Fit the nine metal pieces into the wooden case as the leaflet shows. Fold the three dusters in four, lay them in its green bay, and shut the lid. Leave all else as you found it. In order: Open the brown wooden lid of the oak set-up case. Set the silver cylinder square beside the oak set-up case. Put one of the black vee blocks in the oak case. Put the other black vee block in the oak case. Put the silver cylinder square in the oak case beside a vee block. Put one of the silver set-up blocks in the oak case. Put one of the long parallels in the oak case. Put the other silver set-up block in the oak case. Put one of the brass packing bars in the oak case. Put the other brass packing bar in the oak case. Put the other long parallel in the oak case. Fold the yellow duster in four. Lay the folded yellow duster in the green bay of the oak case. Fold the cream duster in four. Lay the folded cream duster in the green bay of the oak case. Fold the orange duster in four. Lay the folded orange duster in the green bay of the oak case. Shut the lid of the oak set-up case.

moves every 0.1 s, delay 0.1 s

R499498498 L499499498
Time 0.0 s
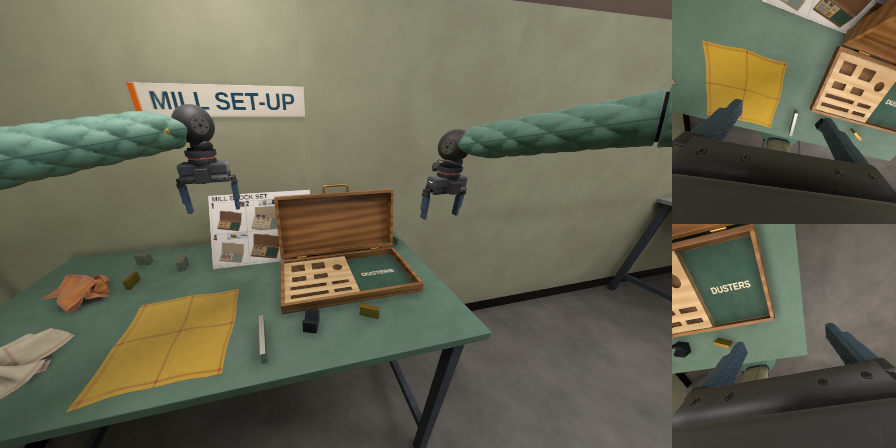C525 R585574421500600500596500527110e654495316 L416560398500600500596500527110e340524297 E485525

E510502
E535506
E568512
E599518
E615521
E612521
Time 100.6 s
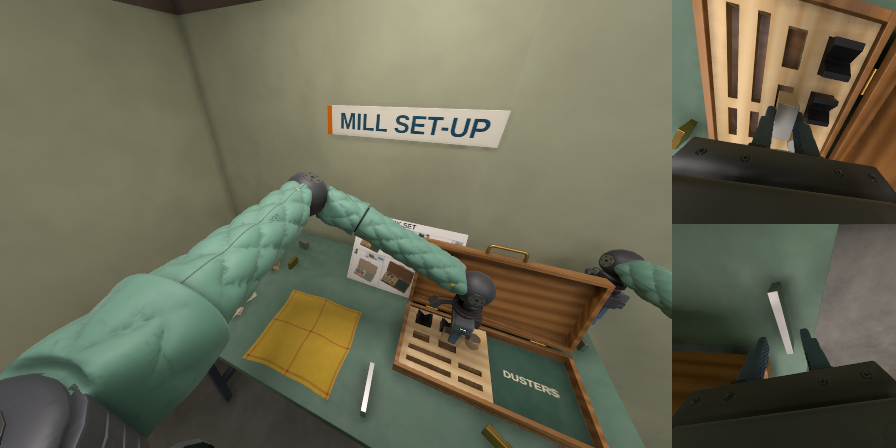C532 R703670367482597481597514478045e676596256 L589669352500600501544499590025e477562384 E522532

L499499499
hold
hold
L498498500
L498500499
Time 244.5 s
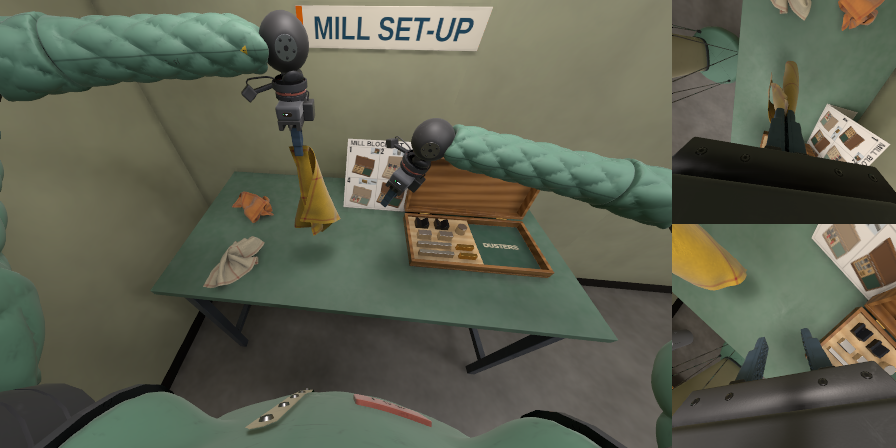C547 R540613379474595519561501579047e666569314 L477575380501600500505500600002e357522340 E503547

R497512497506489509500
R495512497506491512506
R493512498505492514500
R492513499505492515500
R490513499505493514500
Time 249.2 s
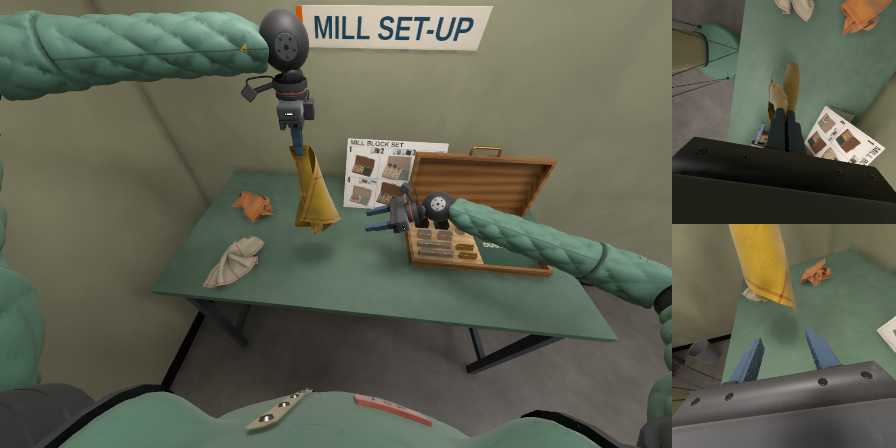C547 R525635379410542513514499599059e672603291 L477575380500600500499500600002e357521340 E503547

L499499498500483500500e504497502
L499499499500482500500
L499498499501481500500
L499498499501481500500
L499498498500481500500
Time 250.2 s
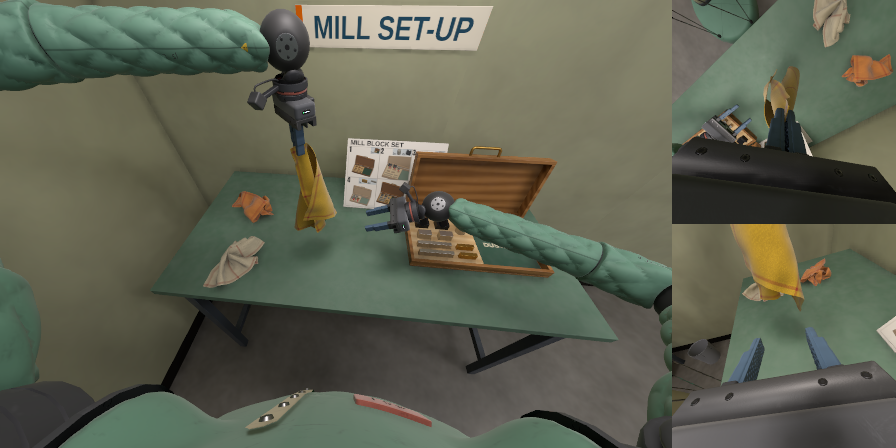C547 R525635379410542513514499599059e672603291 L477575380500600500440500580002e358517339 E503547

L499498498500481500500
L499499499500482500500
L499499499500482500500
L499499499500481500500e503497502
L499498498501482500500
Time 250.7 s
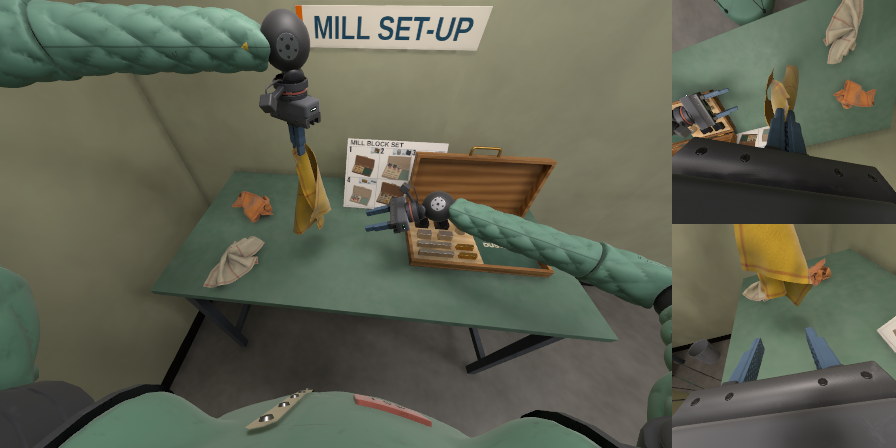C547 R525635379410542513514499599059e672603291 L477575380500600500417500556002e358516339 E503547

L499498498501482500500
L499499498500481500500
L499499499500481499500
L499499499500481499500
L498499499500482500500e505496502
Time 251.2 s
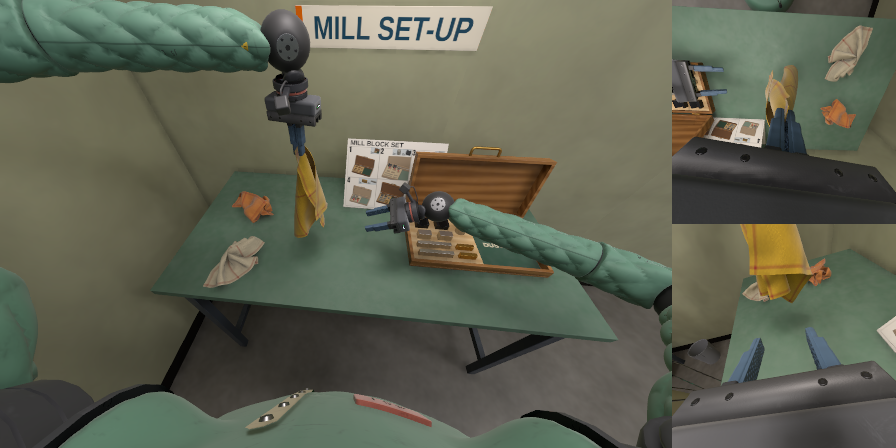C547 R525636379410542513514499599059e671603291 L477575380500600500403500525002e358514338 E503547

L498498499500482500500
L499498498500482500500
L500499498500482500500
L500499499500481500500
L499498499500481500500
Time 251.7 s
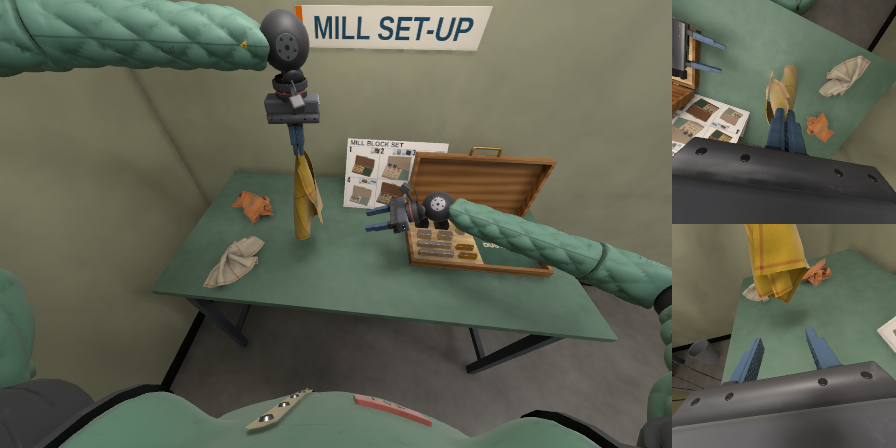C547 R525635379410542513514499599059e672603291 L477575380500600500400500493002e359511337 E503547

L499498499500482500500
L499498499501482500500e504496502
L499499499501482500500
L499499498500482500500
L498499498500481500500
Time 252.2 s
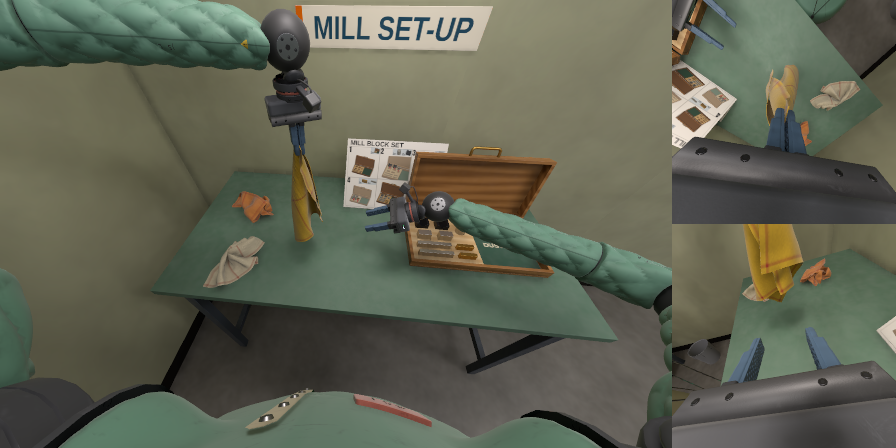C547 R525636379410542513514499599059e672603291 L477575380500600501408500461002e359509336 E503547

L498498499500481500500
L499498499500482500500
L499499499500482500500e505496502
L499499498500482500500
L499498498500481500500
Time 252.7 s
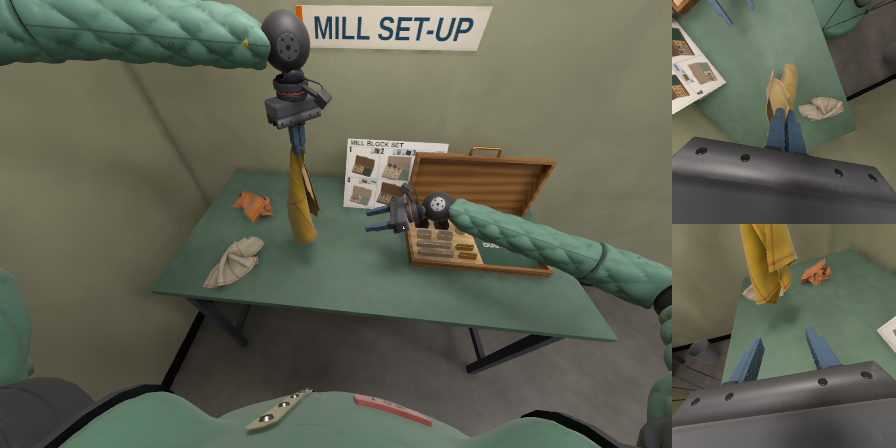C547 R525636379410542513514499599059e672603291 L477575380499600500426500433002e360507336 E503547

L499498498500481500500
L499498499501482500500
L499499499501484500500
L499499499500487499500
L499499499500490499500
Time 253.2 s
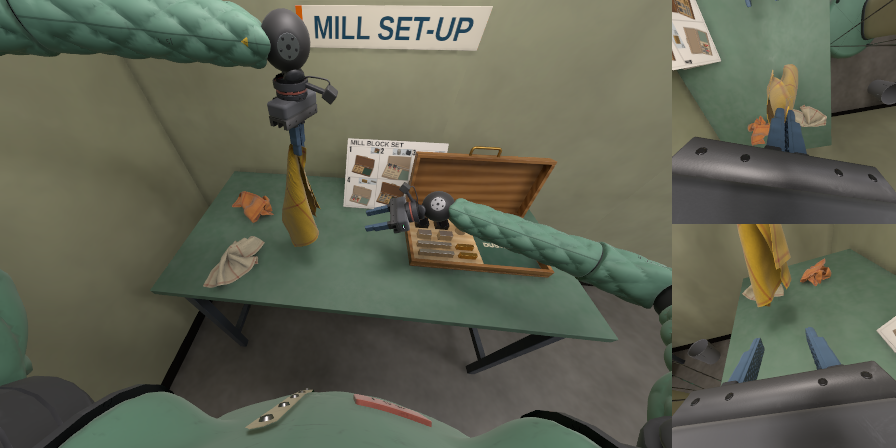C547 R525635379410542513514499599059e671603291 L477575380499600501451500413002e360504335 E503547

L498499499500493500500
L498499498500496500500
L499499498
hold
hold
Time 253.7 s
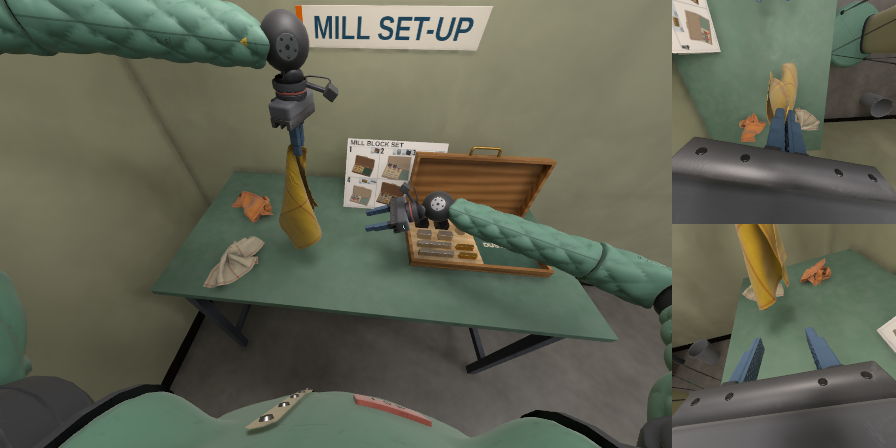C547 R525635379410542513514499599059e672603291 L477575380500600500461500408002e360504335 E503547

L499498499
hold
L498498499
hold
L498498499
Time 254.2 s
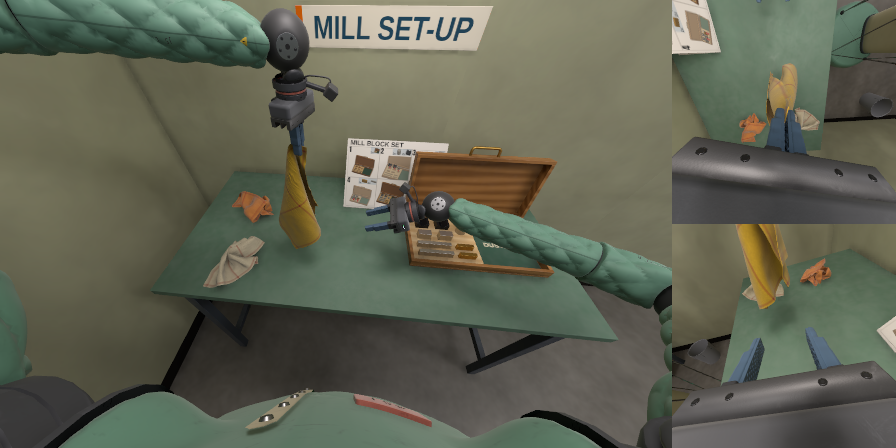C547 R525635379410542513514499599059e671603291 L477575380500600500461500408002e360504335 E503547

hold
hold
hold
hold
hold
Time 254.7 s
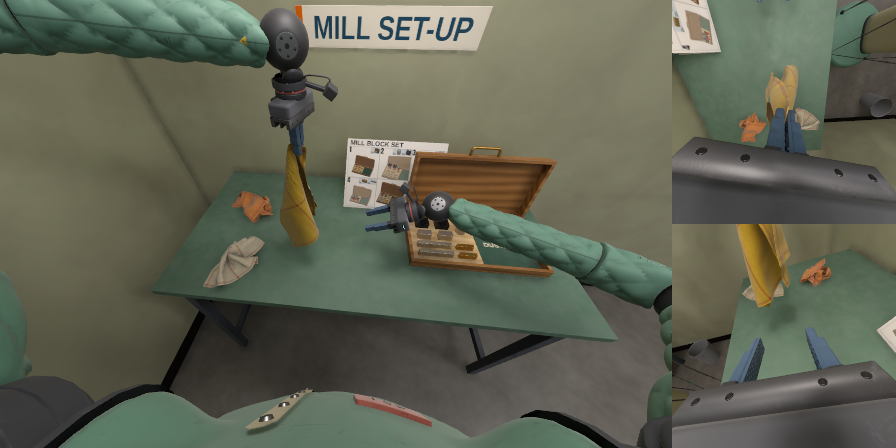C547 R525635379410542513514499599059e672603291 L477575380500600500461500408002e360504335 E503547

hold
hold
hold
hold
hold
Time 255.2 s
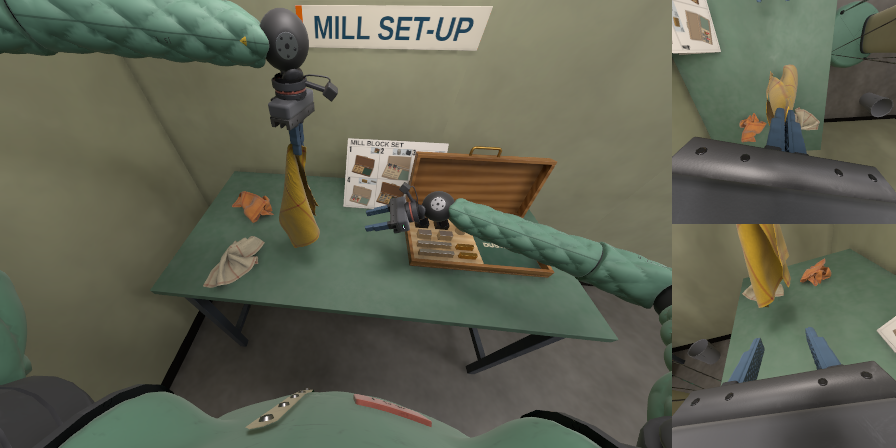C547 R525635379410542513514499599059e672603291 L477575380500600500461500408002e360504335 E503547

hold
hold
hold
hold
hold
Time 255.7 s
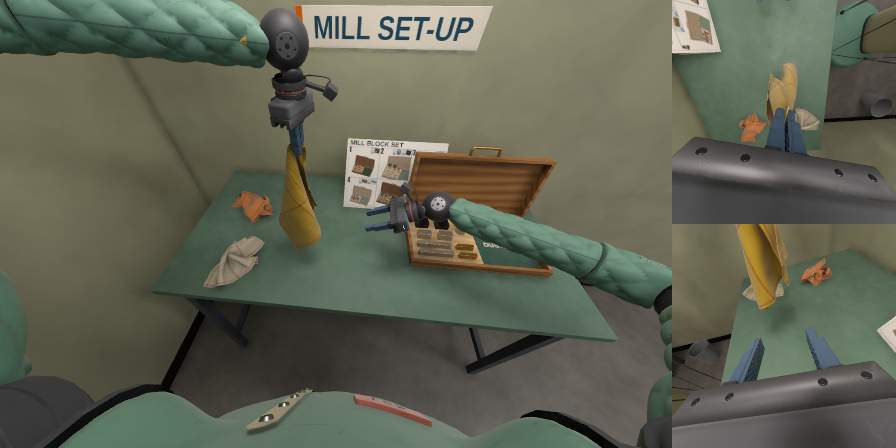C547 R525635379410542513514499599059e672603291 L477575380500600500461500408002e360504335 E503547

hold
hold
hold
hold
hold
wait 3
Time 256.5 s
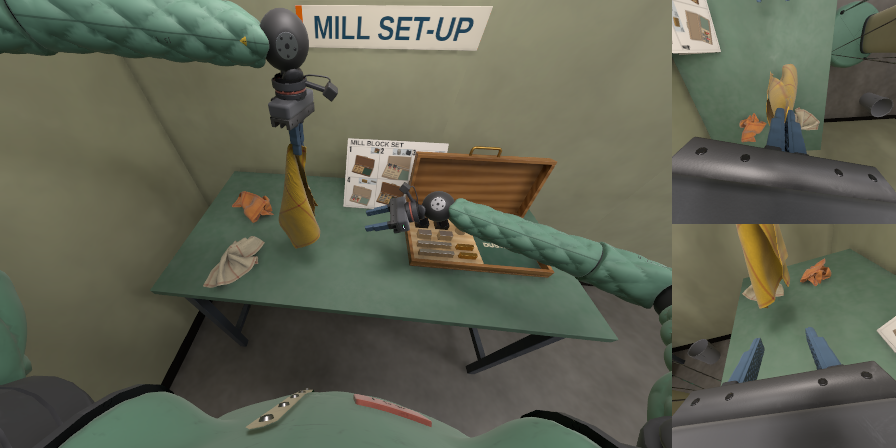C547 R525635379410542513514499599059e672603291 L477575380500600500461500408002e360504335 E503547

hold
hold
hold
hold
hold
R496499500
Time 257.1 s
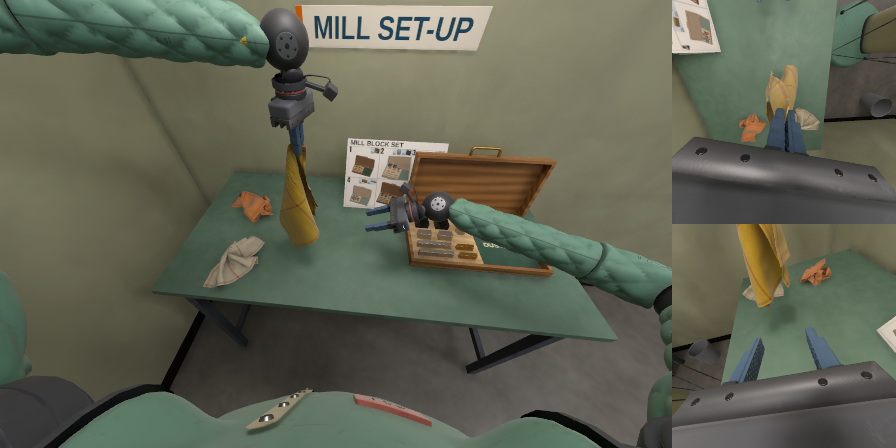C547 R525635379410542513514499599059e672603291 L477575380500600500461500408002e360504335 E503547

R492498502500499501497
R486498504500498502500e488508514
R482498505500498503500
R478497507500498503500
R474497507500498503495
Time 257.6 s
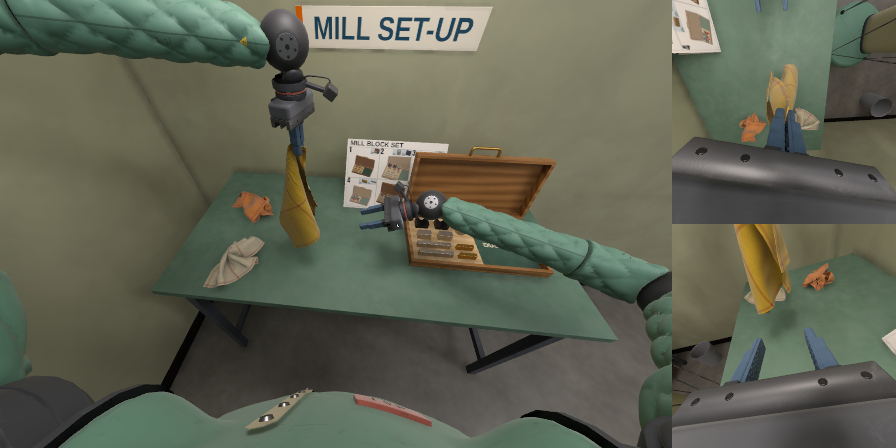C547 R520636381409539511512500599056e668605295 L477575380500600500461500408002e360504335 E503547

R473497508501498503500
R473497508501497504497
R474497508500497504500e476518520
R474497508500497504497e476516520
R474497508500498504500e474516519
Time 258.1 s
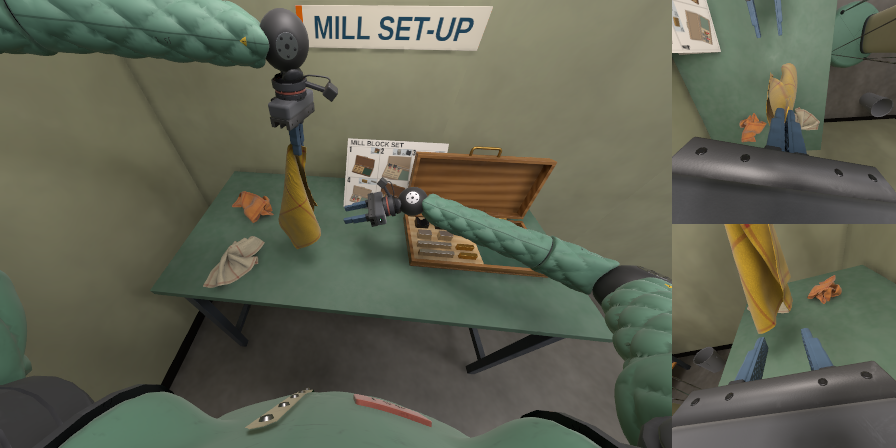C547 R506634385406533506507500600045e659612303 L477575380500600500461500408002e360504335 E503547

R473497508500498504497e473518517
R473498507500498504500e473518516
R473499506501497504500e472518516
R474501504
R473502503
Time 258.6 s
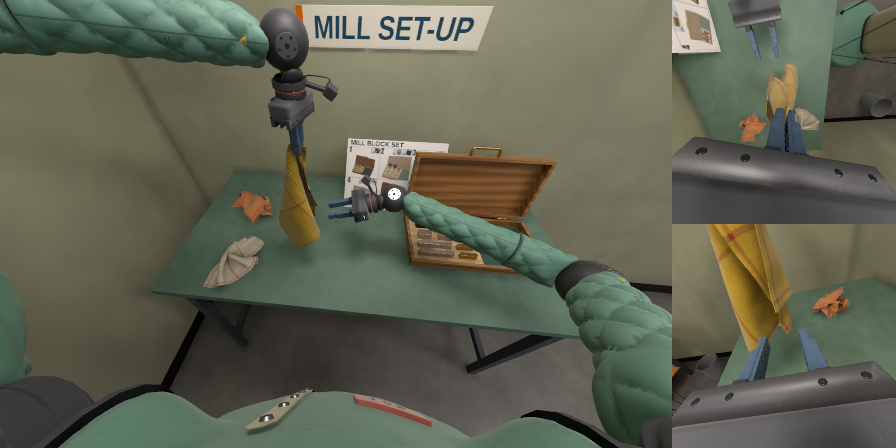C547 R493634390403526502502500600042e647620311 L477575380500600500461500408002e360504335 E503547

R474504501
R474505500
R477505499e480506513
R481504499e483504512
R486502499
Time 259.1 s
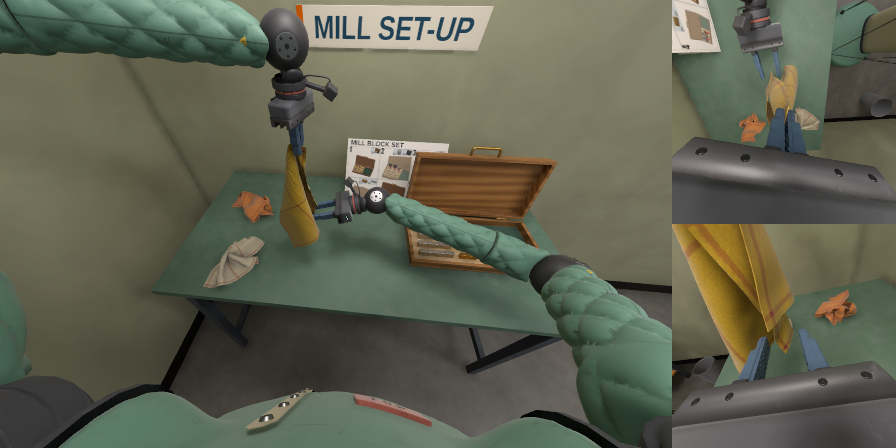C547 R480637391403526502502500600042e638623317 L477575380500600500461500408002e360504334 E503547

R490502498
hold
hold
hold
hold
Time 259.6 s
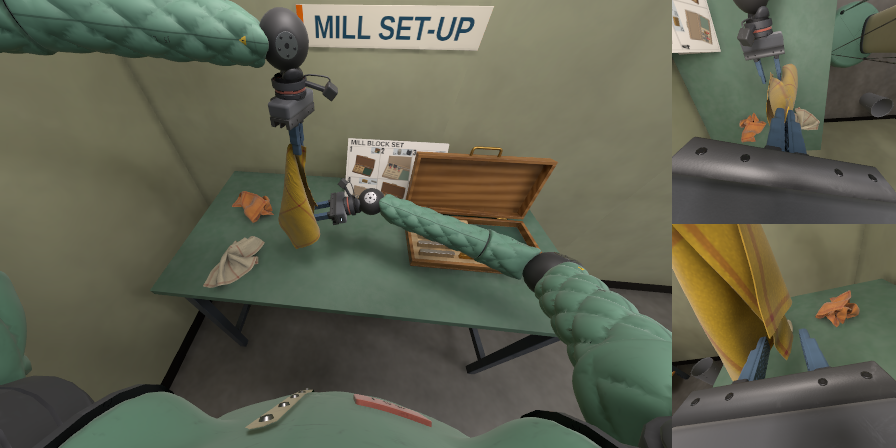C547 R476638390403526502502500600042e635623319 L477575380500600500461500408002e360504334 E503547

hold
R502498499
hold
hold
hold
hold
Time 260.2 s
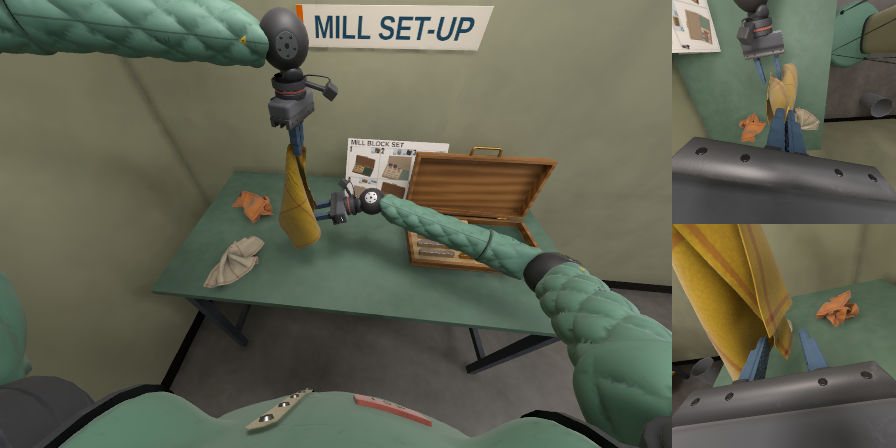C547 R477638390403526502502500600042e635623319 L477575380500600500461500408002e360504334 E503547

hold
hold
hold
hold
hold
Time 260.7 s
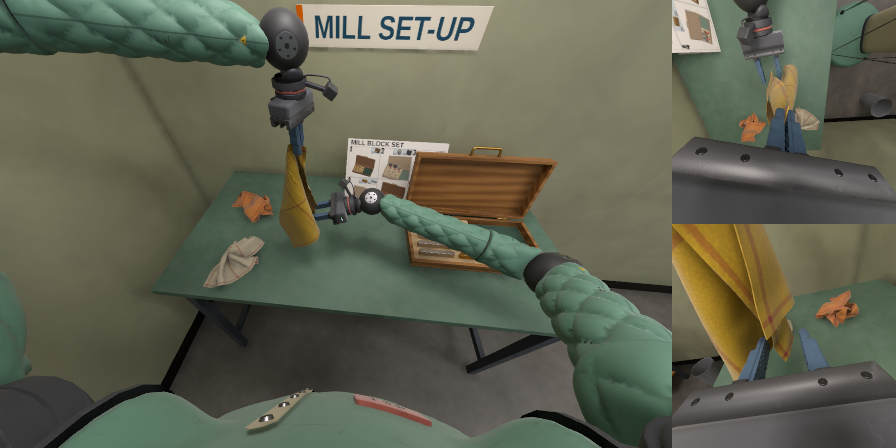C547 R477638390403526502502500600042e635623319 L477575380500600500461500408002e360504334 E503547

hold
R500499499500500500483
hold
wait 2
R501498499500500500475
hold
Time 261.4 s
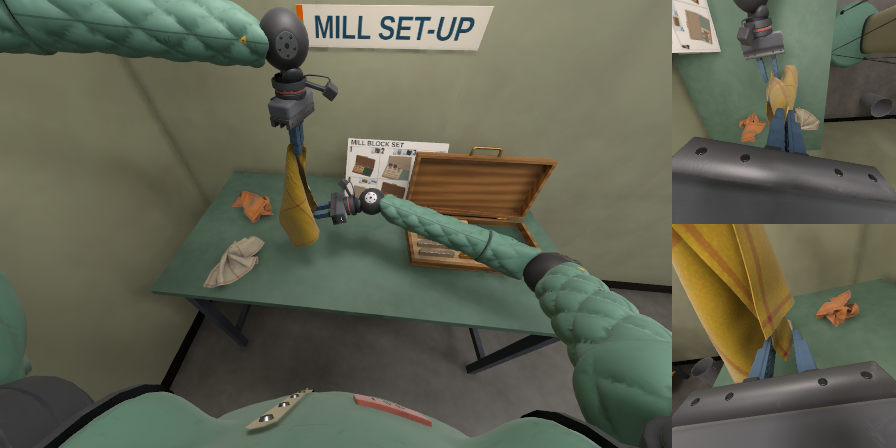C547 R477638390403526502502500600025e635624319 L477575380500600500461500408002e360504334 E503547

hold
hold
hold
hold
hold
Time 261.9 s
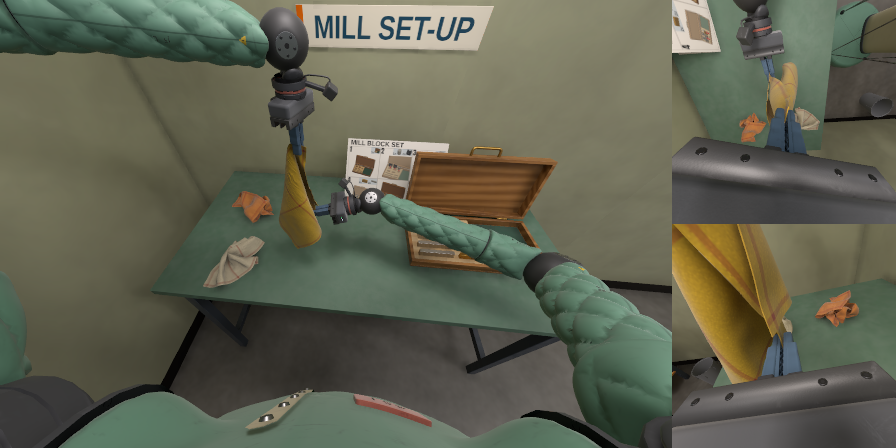C547 R477638391403526502502500600002e635623319 L477575380500600500461500408002e360504334 E503547

hold
hold
hold
hold
R504497498500500498500 L500500498500499500500
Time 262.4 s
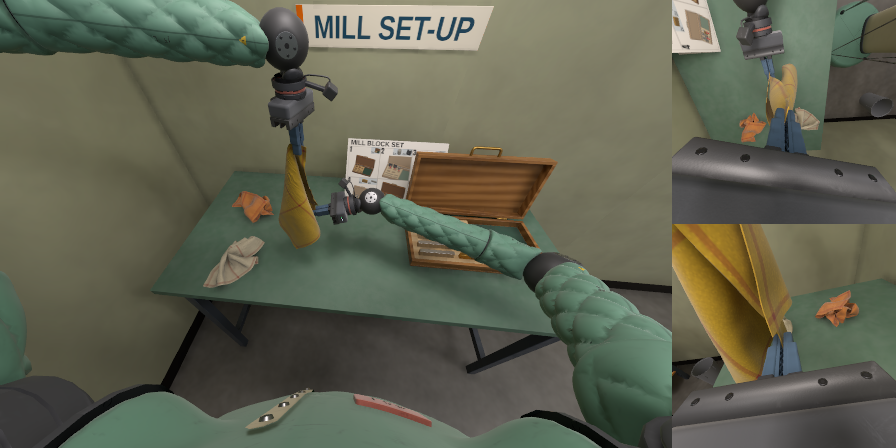C547 R477638391403526502502500600002e635623319 L477575380500600500461500408002e360504334 E503547

R509495497500500497500 L500502498500499499500
R514492496500501495500 L499503498499499497500
R519491495500501493500 L498504498499499496500e496508501
R524489495500500491500 L497506498499499495500
R528487494500500489500e520465505 L497508498498498495500
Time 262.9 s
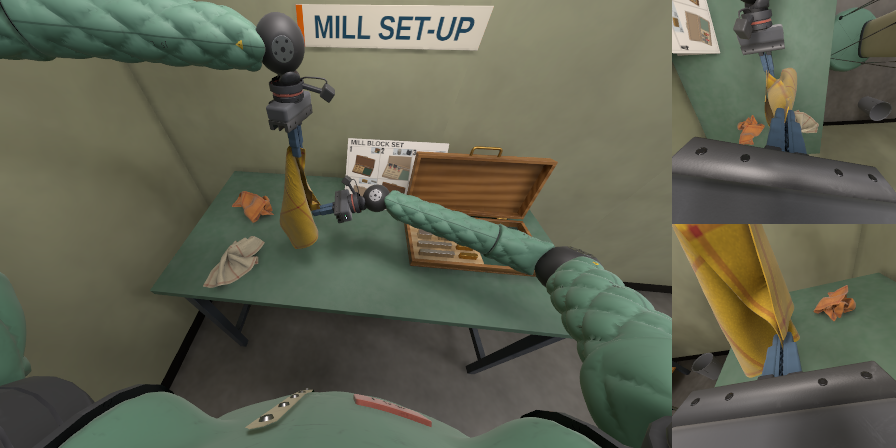C547 R482636389405532503503500600002e640617320 L476576380503600499462500407002e358506333 E503547

R530487494500500488500e520464504 L497509498498498494500
R530485494500501488500e519465502 L497508498498498494500
R528485493499500489500e516470501 L497508498498498494500
R527484493500500489500 L496509498498498494500
R522485493500500489500 L497508498499499494500
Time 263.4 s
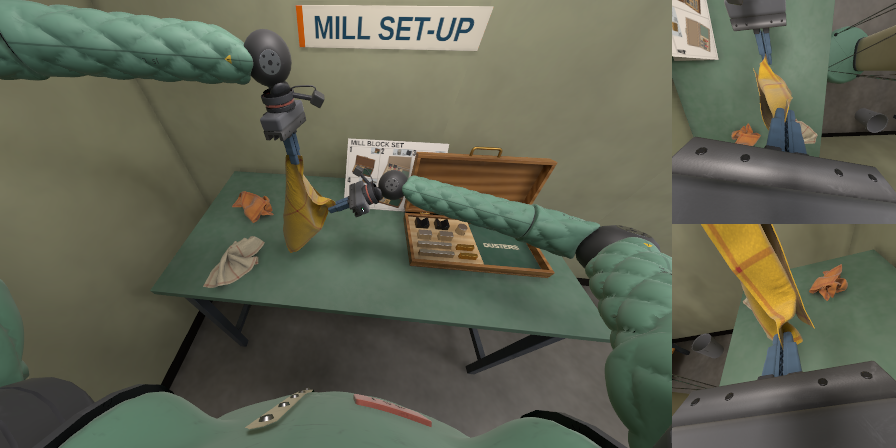C547 R497630387414550503504500600002e652598320 L475581380514599496465501406002e352512331 E503547

R519486494499501488500 L496508498499498495500
R516487494499500488500 L496508498498498494500
R514489494500500489500 L496508498498498494500
R514489493500500489500 L496509498498498494500
R514488494499500488500 L497508498498498494500
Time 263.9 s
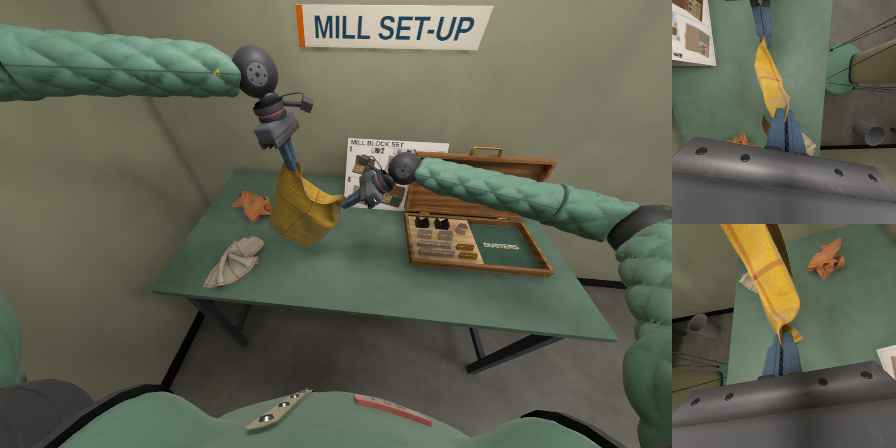C547 R506623384425566503504500600002e657584321 L473586379524597493468501405002e346519328 E503547

R513487494499500488500e498476509 L497507498498499494500
R512487493499500489500 L497508498498499494500
R512486493500500489500 L497508498499498494500
R513486493500500488500 L496508498499498495500
R513486493499500488500 L496508498498498495500
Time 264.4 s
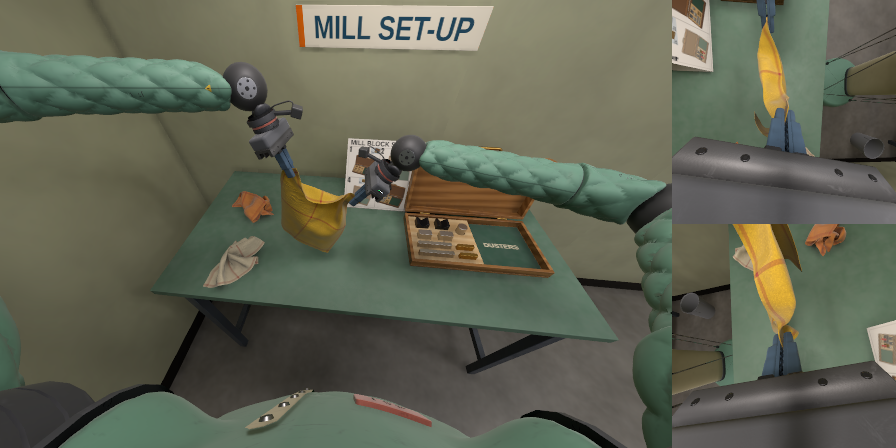C547 R513618382440580503505500600002e659572323 L471591379534594491471501404002e341526325 E503547

R513486492499500488500 L497508498498498494500
R512486493499500489500 L497508498498498494500
R513486493500500489500 L497508498498498494500
R513486493500501489500 L497507498499498494500
R513486493500501489500 L497508498499498494500
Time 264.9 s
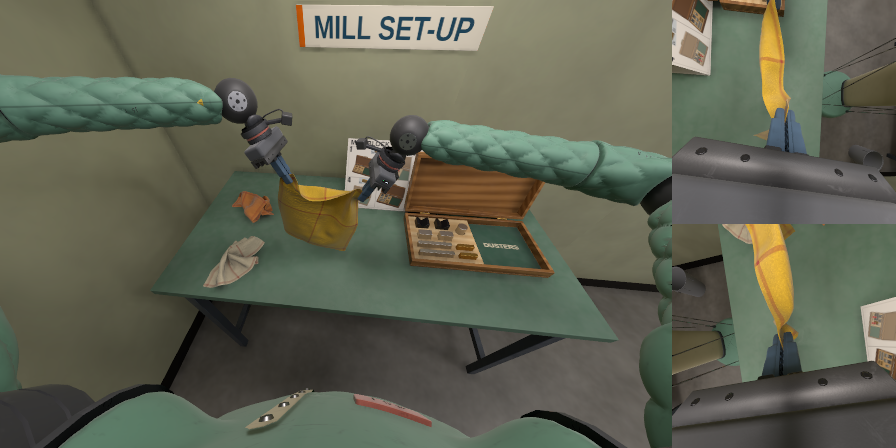C547 R519611379457590502505500600002e658562325 L469596379544589489474501403002e336532321 E503547

R513486493499500488500 L497507498498499495500
R514486493499500488500 L497508498498499495500
R512487494499500490500e494483507 L498507499498498495500
R510489495500500492500 L498505499499498495500
R508491496500500494500 L499503498499499497500
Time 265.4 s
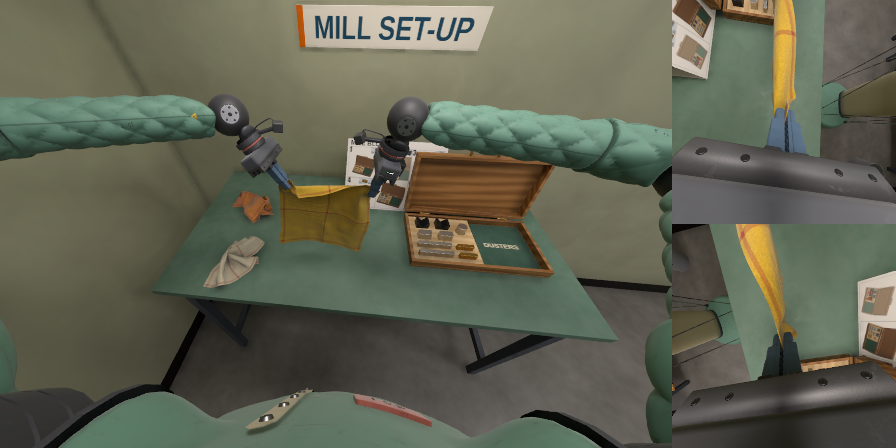C547 R526605376476597501505500600002e656553327 L467601379553584488477500403002e332538317 E503547

R506494496500500495500 L500502498500499498500
hold
L500499499500500500500
R502499499
hold
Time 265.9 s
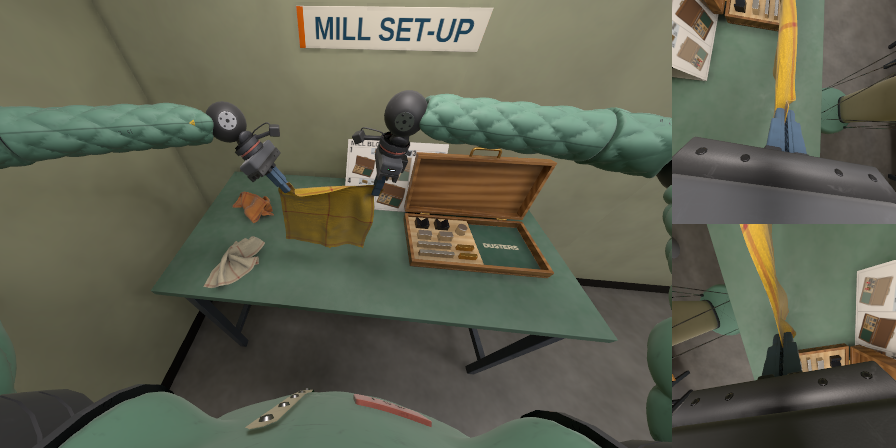C547 R528603375483599501505500600002e655549329 L467603378556582488478500402002e331540316 E503547

hold
hold
hold
hold
hold
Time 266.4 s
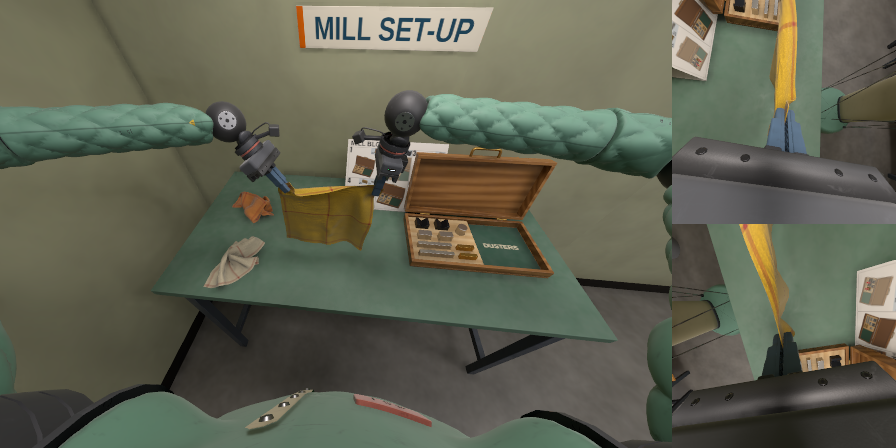C547 R528603375483599501505500600002e655549328 L466603378556582487478500403002e331540316 E503547

hold
hold
hold
hold
hold
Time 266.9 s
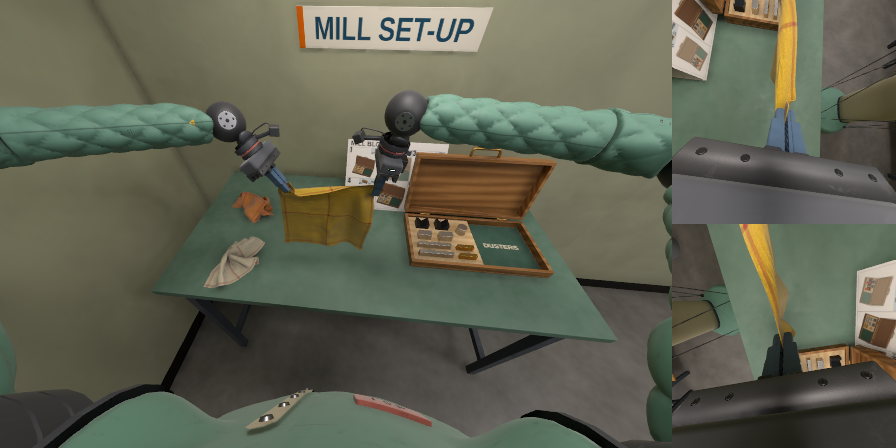C547 R528603375483599501505500600002e655549328 L466603378556582487478500403002e331540316 E503547

hold
hold
hold
hold
hold
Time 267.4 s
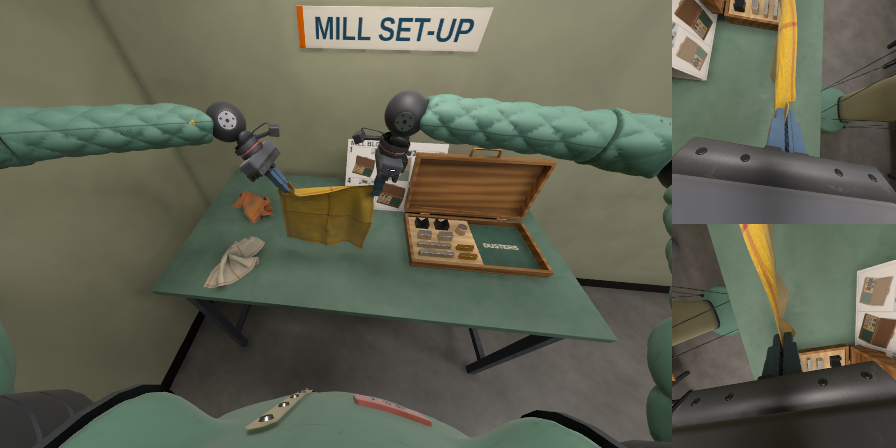C547 R528603375483599501505500600002e655549328 L466603378556582487478500403002e331540316 E503547

hold
hold
hold
hold
hold
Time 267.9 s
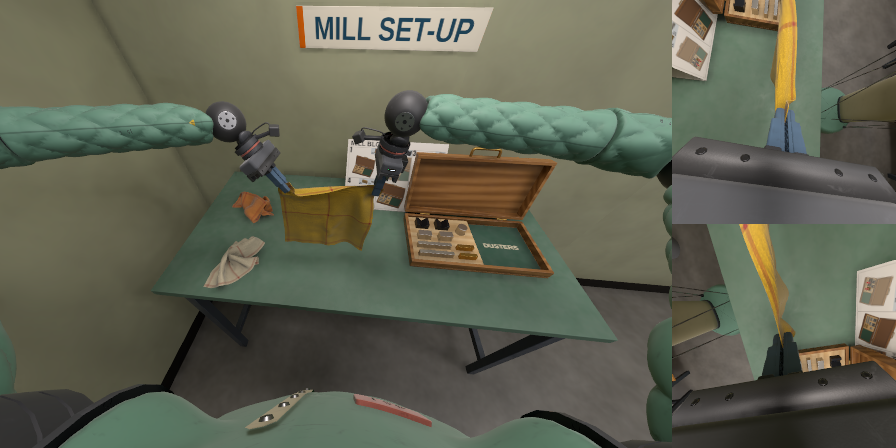C547 R528603375483599501505500600002e655549328 L466603378556582487478500403002e331540316 E503547

hold
hold
hold
hold
hold
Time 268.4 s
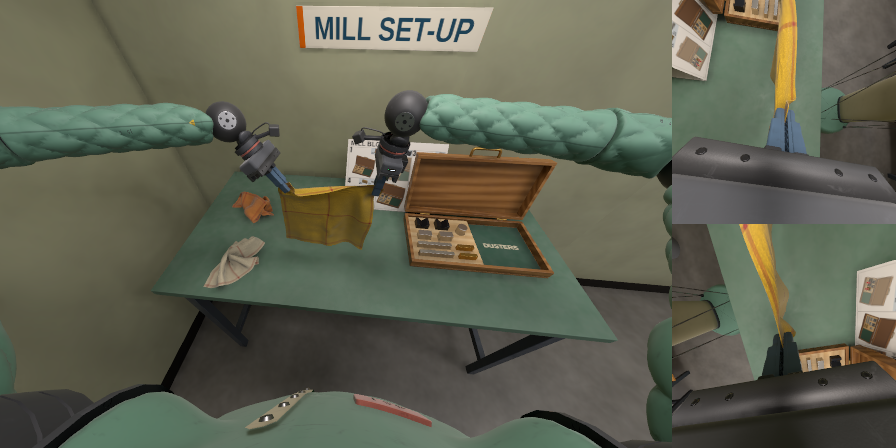C547 R528603375483599501505500600002e655549328 L466603378556582487478500403002e331540316 E503547

hold
hold
hold
hold
hold
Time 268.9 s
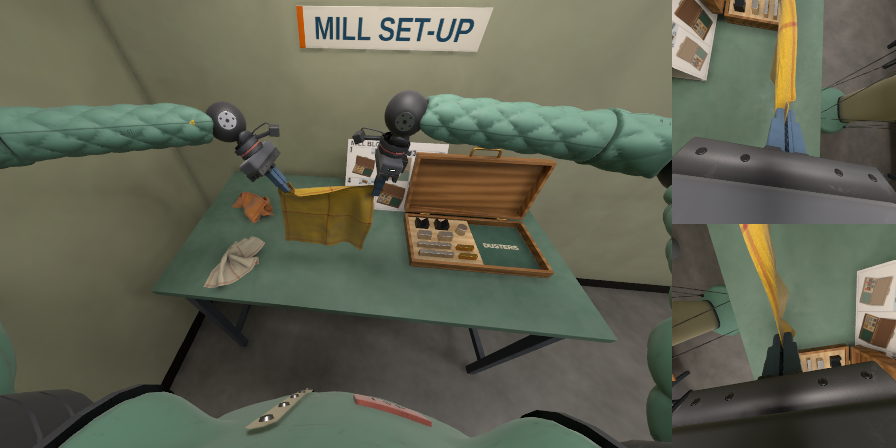C547 R528603375483599501505500600002e655549328 L466603378556582487478500403002e331540316 E503547

R502499501 L501499502
R502499505 L501499505
R502499510 L502499510
R502499514 L502500514
R502500518 L502500518
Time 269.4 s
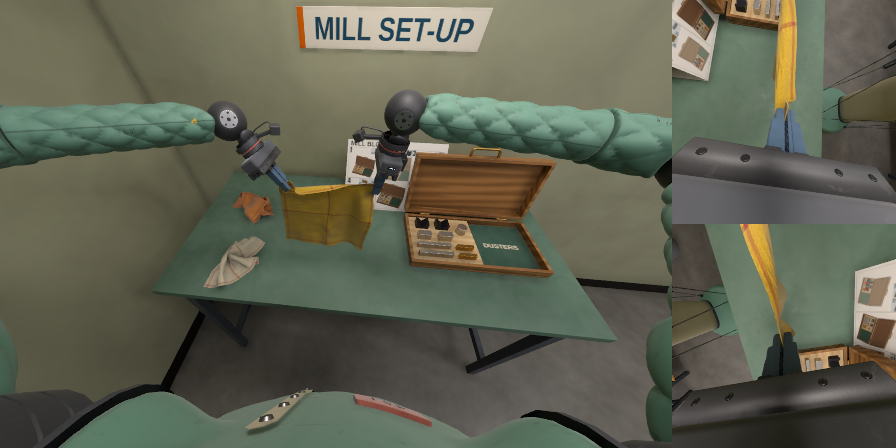C547 R528603378483599501505500600002e655550329 L467603381556582487478500403002e332541317 E503547

R502500521 L502500521e514499517
R503500522e491502508 L502500522
R503500522e491500508 L502500522
R503499521 L502499521
R502501521 L502500521
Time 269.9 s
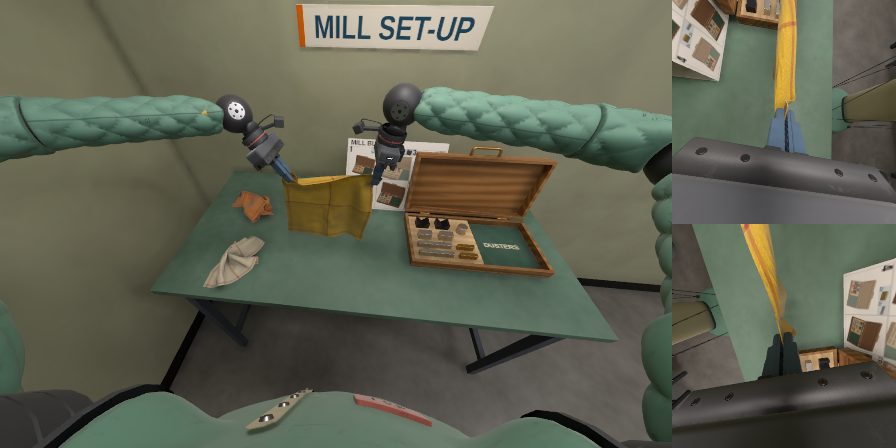C547 R529603388483599501505500600002e652549331 L467603392556582487477500403002e337539322 E503547

R502500522 L502499522
R503501522 L502501522
R503501522 L502501522e516501518
R503500522 L503500522
R503500522 L503500522
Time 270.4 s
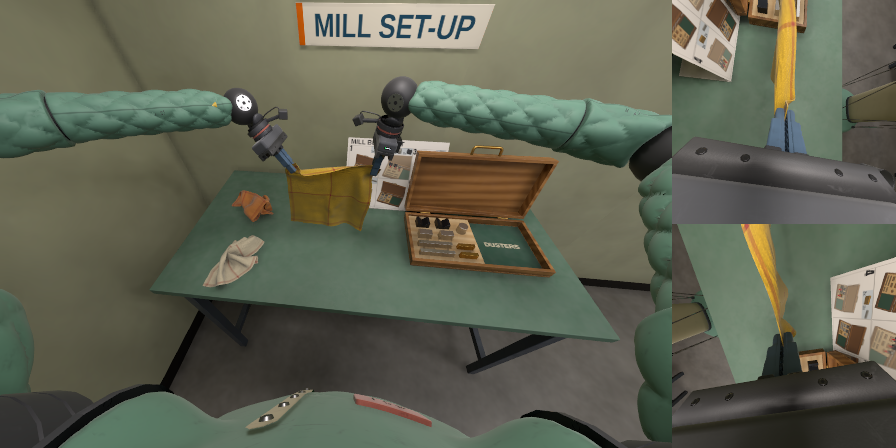C547 R529604400483599501505500600002e648549335 L468604404556582487477500403002e342540328 E503547

R502501522 L502501522
R502499522 L502500522
R502499522 L501499522
R503500521 L502499521
R502500521e486503510 L502499521
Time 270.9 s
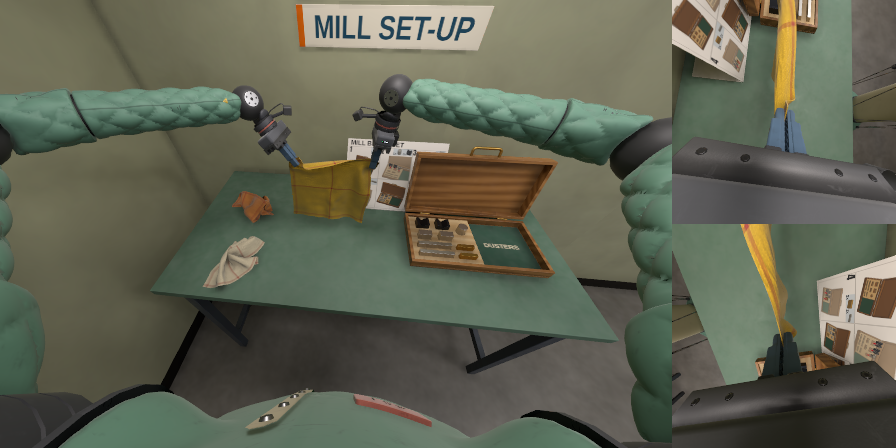C547 R530605412483599501505500600002e643551338 L469605416556582487477500403002e348541334 E503547

R502500519e486502510 L502500519
R502499516e486503510 L502500516
R502499511e489506508 L502500512
R502499508e488503507 L501499507
Re492505506 L501498503
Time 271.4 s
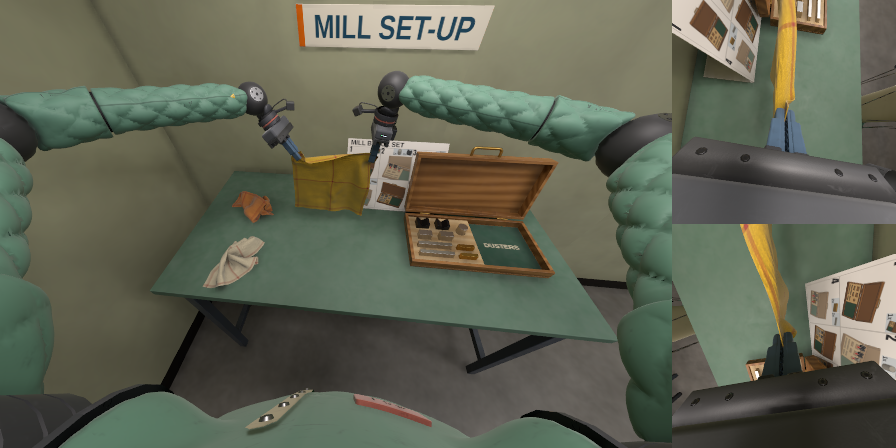C547 R530606422483599501505500600002e639551341 L469606425556582487478500403002e353542339 E503547

hold
hold
hold
hold
hold
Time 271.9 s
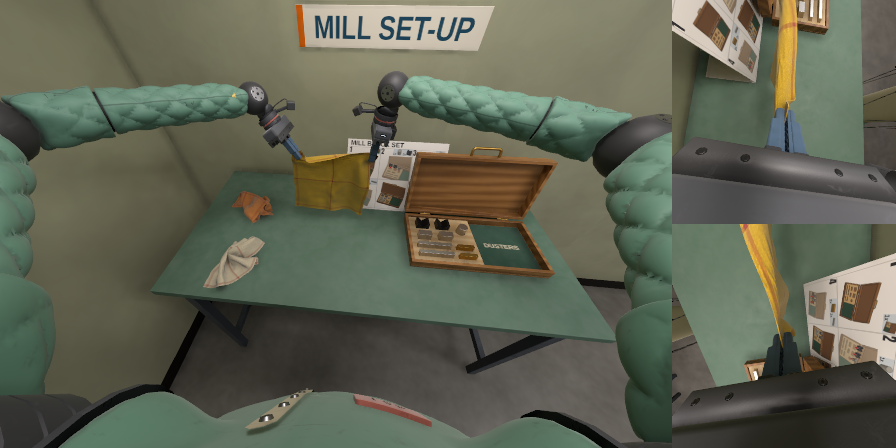C547 R530606423483599501505500600002e639551341 L469606426556582487478500403002e353542339 E503547

hold
L501499498
R501501497 L501501496
R501504495 L500505494
R500509492499501500500 L500509491
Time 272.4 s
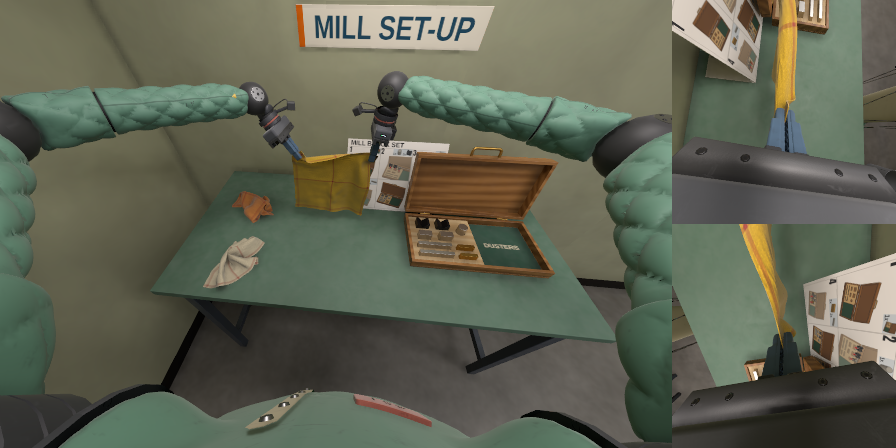C547 R530607422483599501505500600002e639552341 L469607426556582487478500403002e353543339 E503547

R500512489 L500512489
R500514485501500500500 L500513485501500500500
R500514481e504509497 L500514481502500500500
R500514477503500500500e505508496 L499514477503500500500
R500512476503500500500e505508496 L499513476503500500500
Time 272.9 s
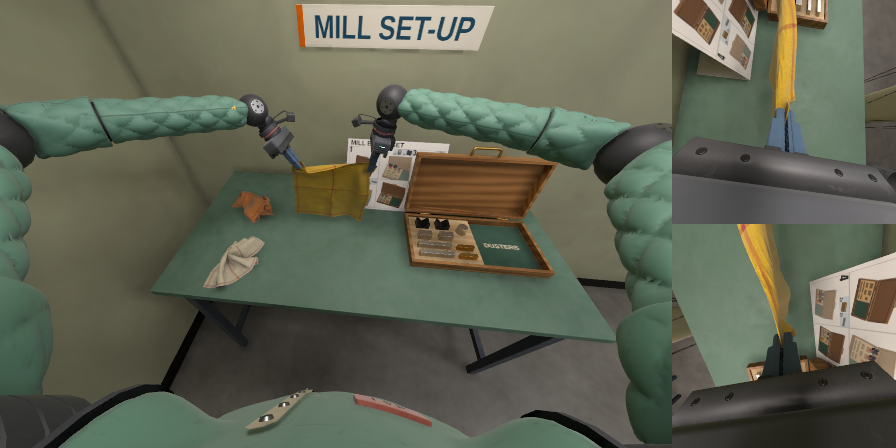C547 R530614417483599502506499600002e641555339 L469614420556582488478501403002e350545336 E503547

R500512477503500500500e505509496 L499512477503500500500
R500514477503500500500e505510496 L499514477503500500500
R500513478504500500500 L500512479503500500500e497505497
R500513479504500500500 L500513479503500500500
R500515479503500500500 L500514479504500500500
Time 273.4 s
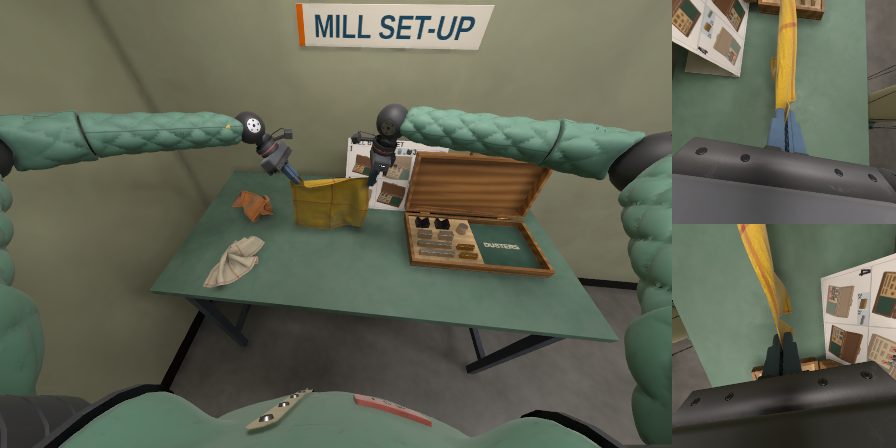C547 R529620406484598508506493600002e647556335 L468620409556582493478507403002e344546331 E503547

R500515479503500500500 L499515478504500500500
R500515478504500500500 L499515479504500500500
R499514479504500500500 L500515479504500500500
R500516478504500500500 L500515479504500500500
R500516479504500500500e504507496 L499515479504500500500
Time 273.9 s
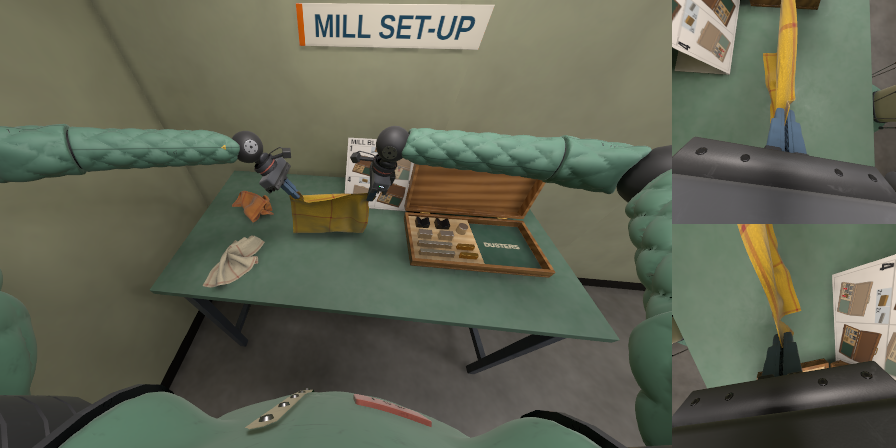C547 R529628396484598514506486599002e651561332 L468629399557582498477514404002e339548326 E503547

R500515480504500500500e502508497 L500515480503500500500
R500515480504500500500e502509497 L499516480504500500500
R500517479504500500500 L499516479504500500500
R500515480504500500500 L499515480504500500500
R500516480504500500500 L500516480504500500500
